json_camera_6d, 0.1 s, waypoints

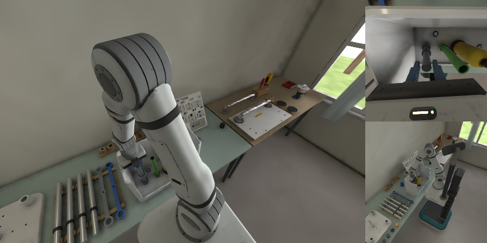R -228 229 679, 0 71 70, 80 -43 43, 31. Base. Head -32 45. Camera 848, 0 -71 -71
{"arm": {"position": [-0.228, 0.229, 0.679], "rotation": [-0.603, -0.561, 0.567, 0.798, -0.426, 0.427], "gripper": 0.031}, "base": [0.000, 0.000, 0.000], "head": [-0.555, 0.784]}

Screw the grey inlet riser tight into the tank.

{"arm": {"position": [-0.228, 0.229, 0.679], "rotation": [-0.599, -0.563, 0.569, 0.801, -0.423, 0.424], "gripper": 0.015}, "base": [0.000, 0.000, 0.000], "head": [-0.553, 0.784]}
